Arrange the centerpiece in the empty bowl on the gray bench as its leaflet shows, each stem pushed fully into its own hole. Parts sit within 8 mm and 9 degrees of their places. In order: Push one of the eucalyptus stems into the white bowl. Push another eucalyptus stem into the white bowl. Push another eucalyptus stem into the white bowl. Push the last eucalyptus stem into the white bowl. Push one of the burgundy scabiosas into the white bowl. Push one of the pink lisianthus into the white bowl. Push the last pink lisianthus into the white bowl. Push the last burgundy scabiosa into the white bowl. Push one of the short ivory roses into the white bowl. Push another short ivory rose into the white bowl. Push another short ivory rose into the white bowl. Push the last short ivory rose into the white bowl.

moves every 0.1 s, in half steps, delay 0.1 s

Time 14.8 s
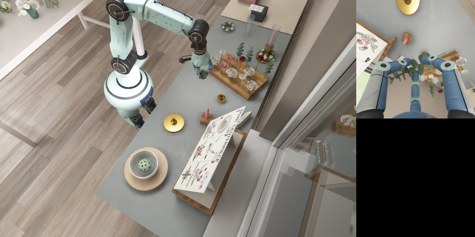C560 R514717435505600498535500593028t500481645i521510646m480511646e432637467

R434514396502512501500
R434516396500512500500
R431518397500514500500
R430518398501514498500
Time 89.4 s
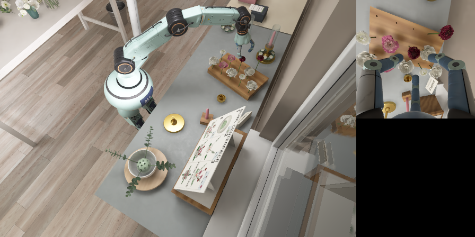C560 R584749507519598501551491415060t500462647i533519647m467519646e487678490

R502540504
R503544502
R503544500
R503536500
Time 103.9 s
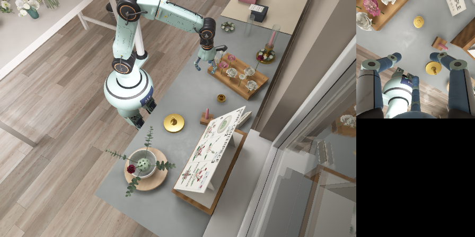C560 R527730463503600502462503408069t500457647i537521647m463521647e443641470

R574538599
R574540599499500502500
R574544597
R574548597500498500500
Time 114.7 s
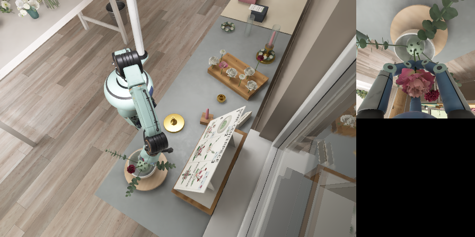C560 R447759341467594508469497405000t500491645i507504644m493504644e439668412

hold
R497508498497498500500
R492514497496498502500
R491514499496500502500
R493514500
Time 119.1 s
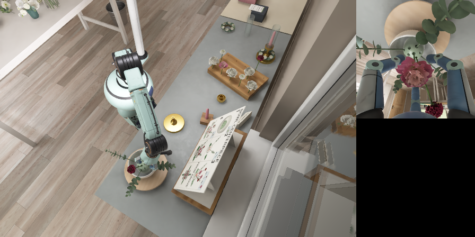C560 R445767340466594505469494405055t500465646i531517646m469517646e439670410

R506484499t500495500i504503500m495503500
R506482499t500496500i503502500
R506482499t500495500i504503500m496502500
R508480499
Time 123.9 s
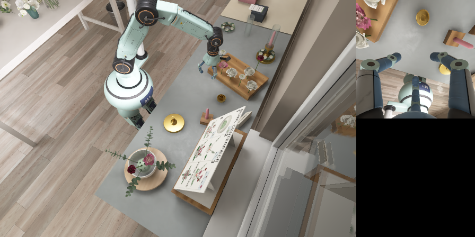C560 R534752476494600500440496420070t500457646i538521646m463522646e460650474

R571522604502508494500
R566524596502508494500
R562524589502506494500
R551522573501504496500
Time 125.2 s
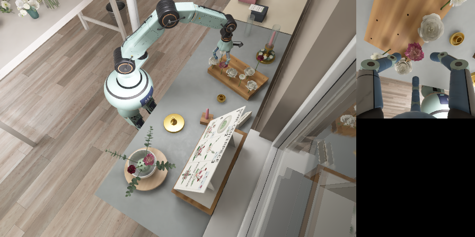C560 R555761507500600500434500425070t500457646i538521646m463522646e477665488

hold
R497516500
R497532500
R499546502
R499550502
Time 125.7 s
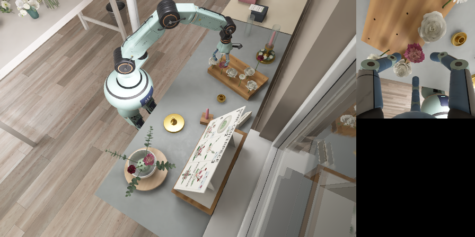C560 R555767507500600500434500425070t500457646i538521646m463522646e479667489

R500548500
R500542500
R500534500t500504500i495498500m505497500
R500528500t500505500i496498500m504498500
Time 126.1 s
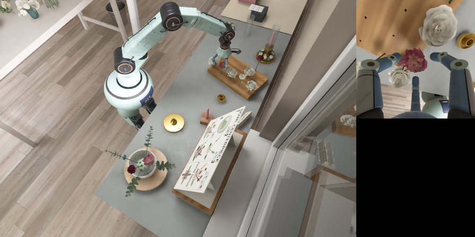C560 R555776508500600500434499425070t500457646i538521646m463521646e481670489

R500524500i496498500m504498500
R500522500t500503500i497498500m503498500
R500518500t500506498i492495498m508495498
R500516500t500505500i496498500m504498500
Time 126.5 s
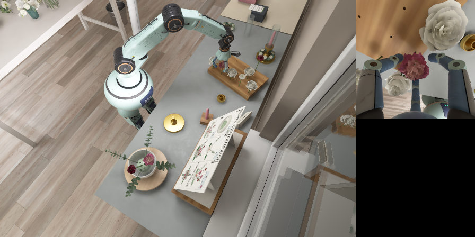C560 R555781508500600500434500425059t500462647i533519646m468519646e483672490

R500514500i496498501m503498501
R500514500t500503501i498499501m502499501
R500514500t500504500i496498500m503498500
R500512500t500502499m503498499
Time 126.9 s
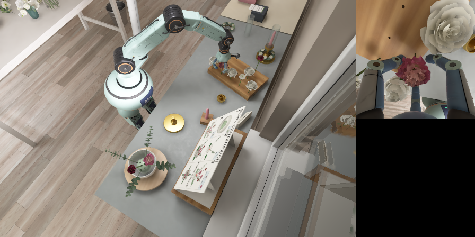C560 R555784508500600500434500425048t500468646i528516647m472516647e484674490

R500510500t500506498i492495497m508495497
R500508500t500504500i496498500m504498500
R500508500t500502501i497498501
R500506500t500502502i499499502m501499502
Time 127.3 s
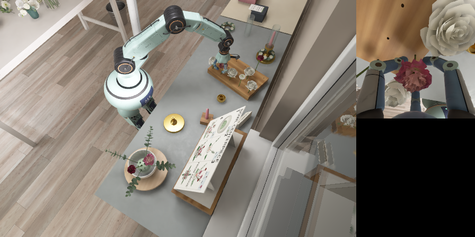C560 R555786508500600500434500425036t500473646i522513646m478513646e485675490

R500504500t500503501i498499501m502499501
Rt500503499i496498498m504498499
Rt500505500i495498500m504498500
Rt500512500i490494500m510494500
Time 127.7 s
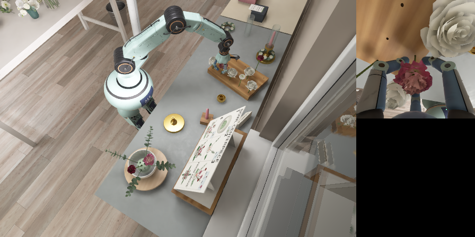C560 R555787508500600500434500425029t500477646i519511646m481511646e485675490

Ri491495501
Rt500502499i498498499m502498499
Rt500506497i492495496m508495496
Rt500502499i497498499m502499499
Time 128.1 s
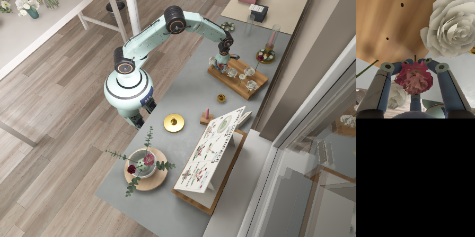C560 R555787508500600500434500425012t500485646i512506646m488507645e485675490

Rt500507498i493496497m507496497
Rt500508497i490495495m509495495
Rt500506498i493496496m507496497
Rm504498498
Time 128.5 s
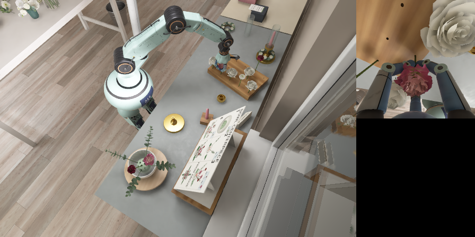C560 R555787508500600500434500425000t500490645i506505644m494503643e485675490

Ri495495497m502499499
hold
Ri496494497
hold
R500498500
R500492500
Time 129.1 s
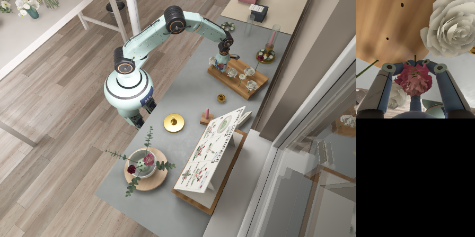C560 R555787508500600500434500425001t500490645i507505645m494503643e485675490

R500484500
R500476500
R498470499
R500462500
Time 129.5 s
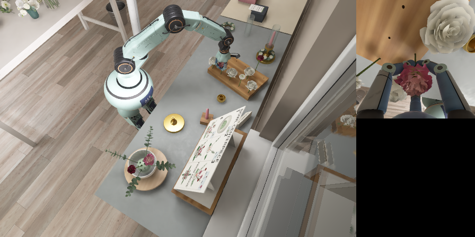C560 R555782507500600500434500425001t500490645i507505645m494503643e483673490

R498458499
R494454484
R488454465
R475456438
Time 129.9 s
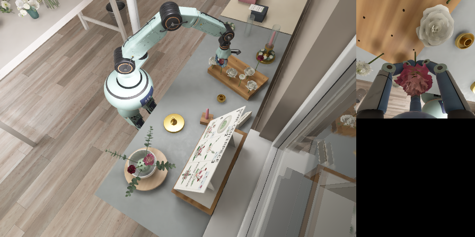C560 R554773505500600500434500425001t500490645i507505645m494503643e481669488

R466458417i496493496
R456460403500500500500
R449462395t500506496i494492495m505498498
R445464394498500499500t500508496i492492494m506497497
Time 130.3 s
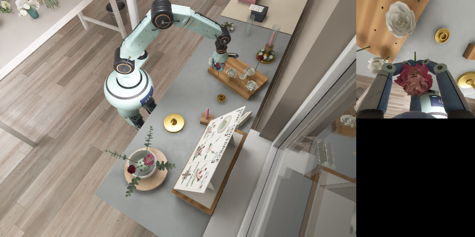C560 R544763483501600500434501425001t500490645i507504645m494503643e469656477

R443466393
R437468391498498499500t500508496
R436472393497498498500
R433474394497500498500
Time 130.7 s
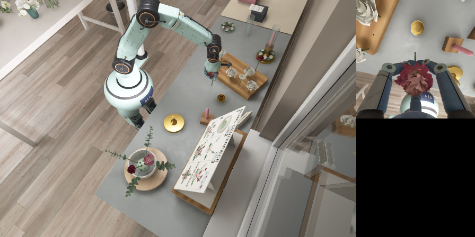C560 R533757462503600500435502424000t500490645i507504645m495503643e459649470

R434476396497500498500
R431480397497498498500
R426482398498498496500
R424484399
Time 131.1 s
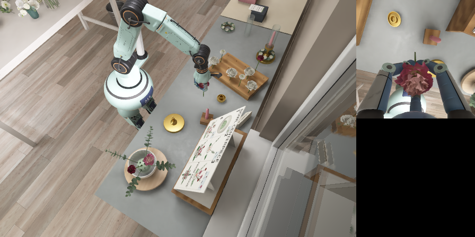C560 R518752440506600499435503424000t500490645i507504645m495503643e446643464

R423486398497500498500
R420488399496500495500
R419490400496498495500
R418494402496498495500
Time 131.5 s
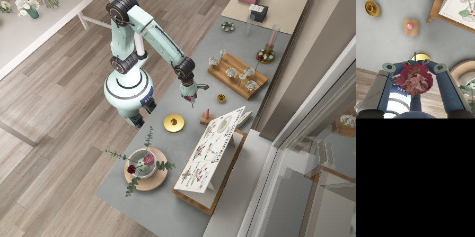C560 R500749418511599498436506423000t500490645i507504645m495503643e435639461

R415496405496500495500
R414498407496500495500i492491494m504497498
R411500405496500495500
R411504407496500495500
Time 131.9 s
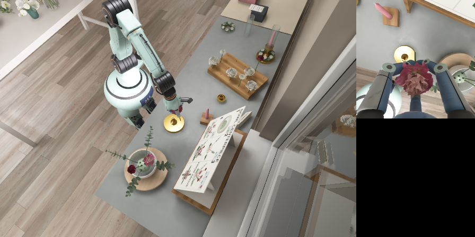C560 R479748394516599497437508423000t500490645i507504645m495503643e428638456

R407504409496498495500
R406508411496498495500
R405510413496500492500
R402514413496500492500
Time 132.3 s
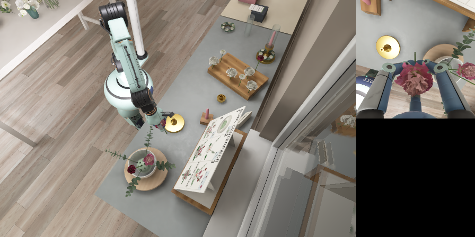C560 R462749377521598496438510422000t500490645i507504645m495503643e426639450

R404516417497500493500
R407518424497500493500
R412518430495498494500
R420520440496500495500t501509495m504498497
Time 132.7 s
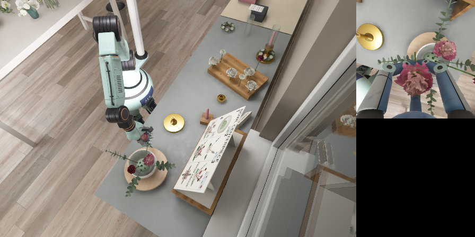C560 R441752360528596494439513422000t500490645i507504645m495503643e421644437

R432520451498500496500t501508496i493492495m502499499
R445518461496500495500t501507496i494492495m501500499
R458514470498500496500t501506497i495493496m499500500
R468512480498500499500t501506497
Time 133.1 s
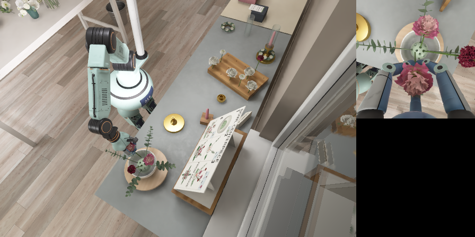C560 R427756349532594493440514421001t500490645i508504645m494503644e414649427

R479510485498500499500t501506497
R485508490t501506497
R490506493
R495504497
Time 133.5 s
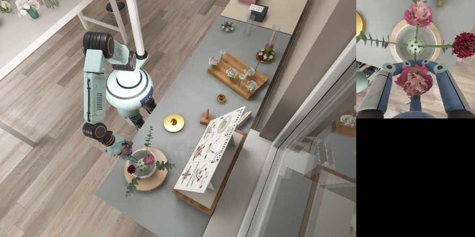C560 R423759346533594492440515421001t500490645i508504645m494504644e411651423

R497502498i494493495m502499499
R498502499t501506496
Rt501507496
Rt501507496
Rt501507497m503498499
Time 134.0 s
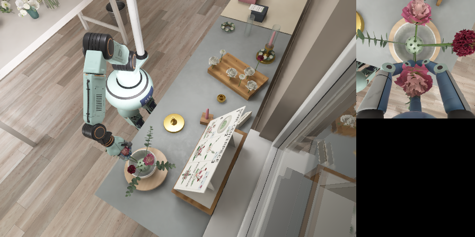C560 R422759346533594492440514421001t500490645i507504644m494503644e411652422

Rt501507496i493492495
Rt501508496m503498498
Rt501508496
Rt501506497i495493496m500500499
Rt501506497m499500500
R504506501500500497500t501506497
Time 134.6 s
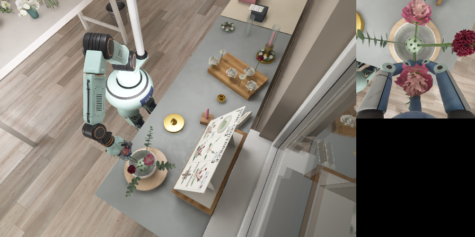C560 R422759346533594492440514421001t500490645i507504645m494504643e411652422

R509514501t501506497m501499500
R509516501
R509516501
R506514502
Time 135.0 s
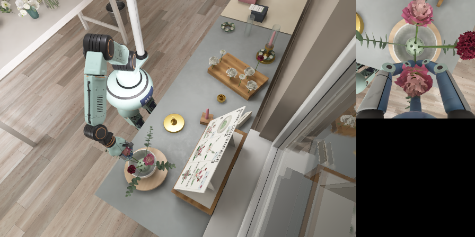C560 R424762346534594492441515421001t500490645i507504645m493504644e411653421

R504512501t501506497i494493496m502499499
R504512498
R504514498t501507496i494493495m503498498
R506514499t501507496
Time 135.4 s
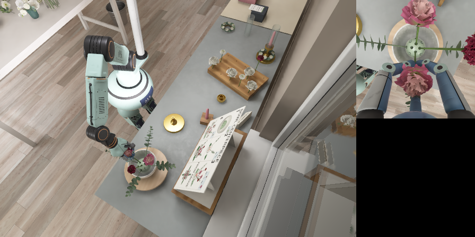C560 R425765346534594492441515421001t500490645i507504645m494504644e412654420

R506514499t501507496i493492495
R506514499t501507496
R504514498
R504514498
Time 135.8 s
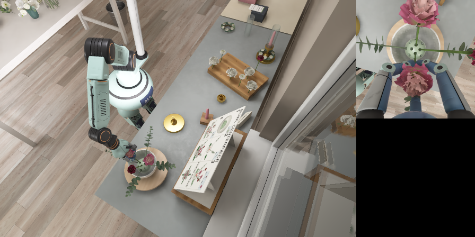C560 R426767346534594492441515421001t500490645i507504645m494503643e412655418

R506512499
R504508501
R503506500
R500504500
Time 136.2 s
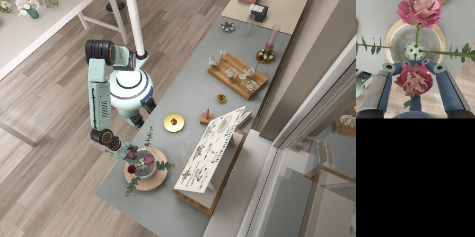C560 R427770346534594492441515421000t500490645i507504645m494503643e413656417

hold
Rt501508496i492491494m504498498
Rt501508496
Rt501508496m504497498
R501504498t501508496
R503506500
R503506500
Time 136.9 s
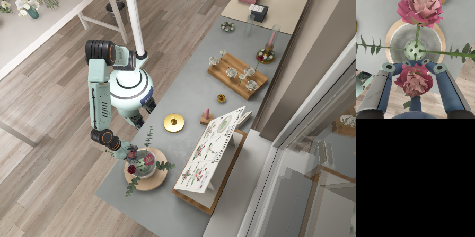C560 R427770346534594492441515421000t500490645i507504645m495503643e413656417

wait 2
Rt501504498i496495497m502499499
Rt500499500i499500500m501500500
Rt500498500i502501500m498501500
Rt500496500i504502500m496502500
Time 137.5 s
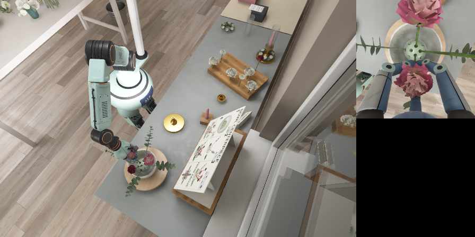C560 R427770346534594492441515421001t500489645i507504645m494503643e413656417

Rt500489500i511506500m488507501
Rt500487501i513507501m487508502
Rt500491502i510506502m489507503
Rm493504502
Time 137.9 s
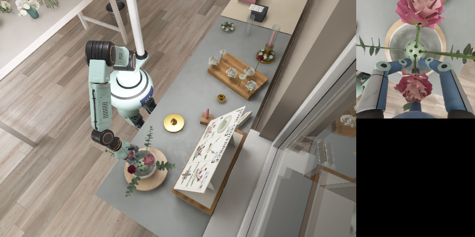C560 R427771346534594492441515421025t500477645i518510645m484509645e413656417

Rt500496501i505503501m494503501
R497496500
R494494501t500494500i505503500m494503500
R493492503
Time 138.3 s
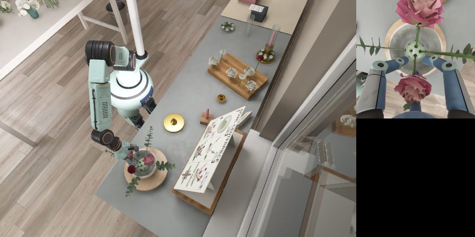C560 R427770346534594492441515421038t500473647i523513646m477513646e412656417

R493490503t500495500i505503500m495503500
R494488501
R492488501t500495500i505503500m495503500
R492488501t500496500
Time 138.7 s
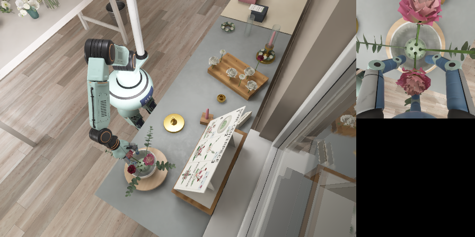C560 R426769346534594492441515421048t500468647i528516647m472516646e412655418

R492486501t500494500i505503500m495503500
R493484503t500496500
R494484501t500495500i505503500m495503500
R494484501
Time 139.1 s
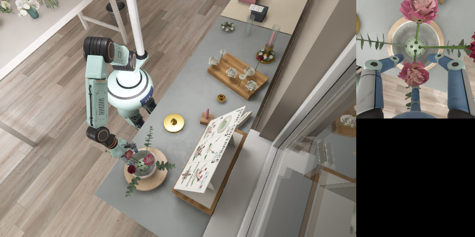C560 R424765346534594492441515421060t500462647i533519647m467519646e411654420

R493482503t500495500i504503500m496503500
R493478503i503502500
R494482501t500498500
R497492500
